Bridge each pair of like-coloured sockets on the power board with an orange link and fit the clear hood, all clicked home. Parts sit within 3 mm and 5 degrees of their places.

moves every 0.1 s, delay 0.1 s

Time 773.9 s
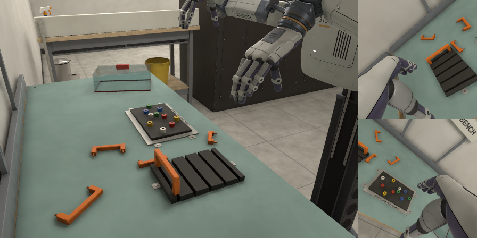C526 R521530499500600500409500459096t515488623i521606624m504606625r487607622l472604602e548520583 L546552397500600500591500541096t515512623i521394624m504394625r487393622l472396602e622532349

hold
Lt500501499i500498499
Lt500508497i500491496m500495498r500498499
Lt499515492i500484491m500490494r500492495l499495497
Lt500520487i500479485m500482487r500483489l499489492
Lt501516487i500484488m500482486r500482487l498483485
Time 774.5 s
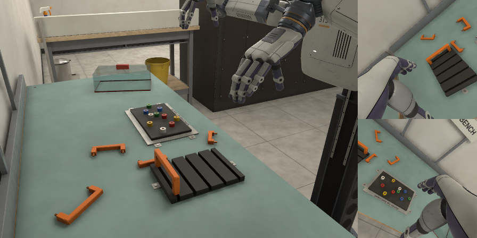C526 R521530499500600500409500459096t515488623i521606624m504606625r487607622l472604602e548520583 L546552397500600500591500541096t515520620i521388622m504389623r487390620l472394601e622532349

Lt500509491i500490490l499487488
Lm500493495r500493494
Lt500501498i500498497r500495496l499496495
Lm500499499l499497496
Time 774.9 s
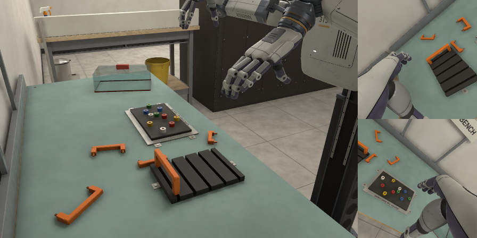C526 R521530499500600500409500459096t515488623i521606624m504606625r487607622l472604602e548520583 L546552397500600500591500541096t515536607i521371608m504371609r487372607l470378587e622532349

hold
Ri501500500r500489501l500498501
Ri502500500m501500500r500458494l502476507
Rm502500500r502437467l506446496
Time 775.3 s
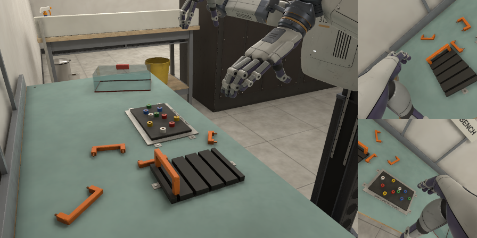C526 R521530499500600500409500459096t515488623i521606624m504606625r487604622l472604603e548520583 L546552397500600500591500541096t515536606i521370607m504370608r487369604l470377586e622532349

Rm502500500r503451448l507440468
Ri501500500l505463455
Rl501490466
hold
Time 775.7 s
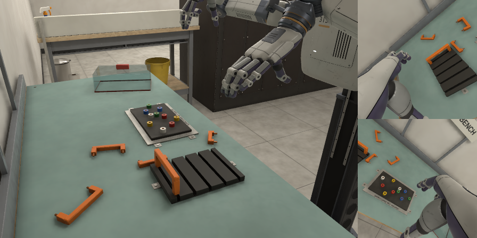C526 R521530499500600500409500459096t515488623i523605624m506606625r490540574l479538576e548520583 L546552397500600500591500541096t515536606i521370607m504370608r487369604l470377586e622532349

Rr500500498l500502495 Lt500499501i500501501m500501501r500502501l501500500
Rr500501496l501501497 L499503503500504500500t500492508i500512510m500512510r500512510l502511511
Rr500501496 L497507508500510500500t500488510r500512510l502511511
Rr500500498l500500499 L494516517500521500500i500512509m500512509r500512509l501512510
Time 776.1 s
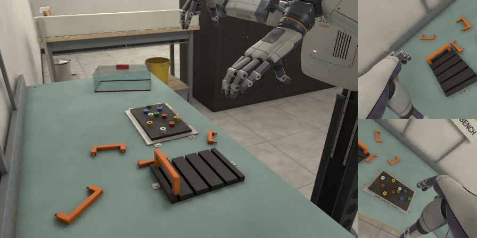C526 R521530499500600500409500459096t515488623i524605624m506606625r490540569l479539561e548520583 L546552397500600500592500540096t515534608i521373610m504373611r487373607l471380589e622532349

Rr500500499 L491524527500532500500t500492505i500512508m500512508r500513508l500511508
L489532535501542500500i500512507m500512507r500512507l500509506
L487535538501546501500t500496502i500513506m500513504r500512505l500505503
L487536539501547501500t500496502i500512503m500512502r500512502l500503502
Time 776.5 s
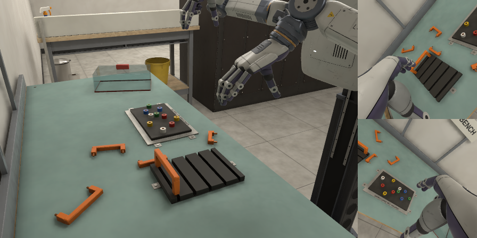C526 R521530499500600500409500459096t515488623i524605624m506606625r490540566l479539560e548520583 L543561406501600500600499502096t515522618i521390622m504390623r487390620l472396603e622538349

L487537540501548501500t500493504m500507501r500506500l500501501
L487536540501548501500t500492504m500504500r500504500l500502501
L486536540501548501500t500491504m500502500l500503501
L486536540501548501500t500492502i500501500m500499500
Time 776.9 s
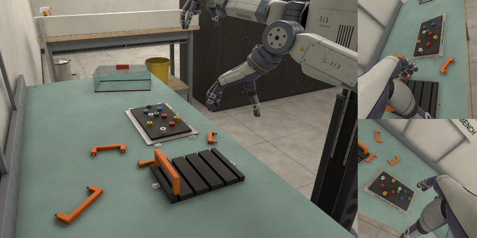C526 R521530499500600500409500459096t515488623i524605624m506606625r490540566l479539560e548520583 L538575422500600501581500441096t515515622i521402625m504401625r487400621l472399604e616548354

L486536540501548501500t500484503i500510501m500505500
L487535539501547501500t500495501i500500501m500501500l500496498
L487534538500546501500i500497500l501502501e461510546
L490528531500539501500m500498500
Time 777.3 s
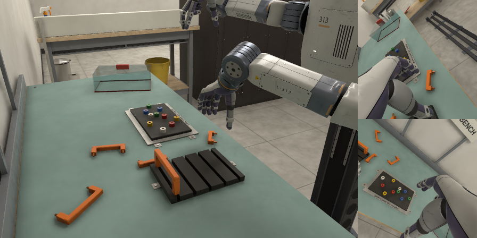C526 R521530499500600500409500459096t515488623i524605624m506606625r490540566l479539560e548520583 L532589437501600502530502405081t515501625i521407626m504404625r487401622l472401605e602555367

L493520522500528501500l500503502
L496511512500515501500
Ll500498499
hold
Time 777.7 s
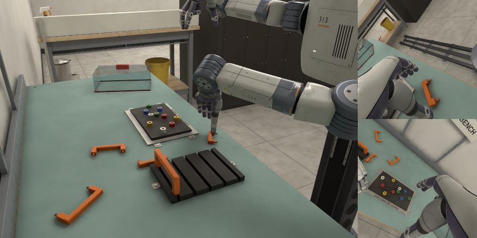C526 R521530499500600500409500459096t515488623i524605624m506606625r490540566l479539560e548520583 L529597447501600502489502401087t515504625i521402625m504402625r487401622l472403606e591557381

L500500499500500500500
hold
hold
L500504500
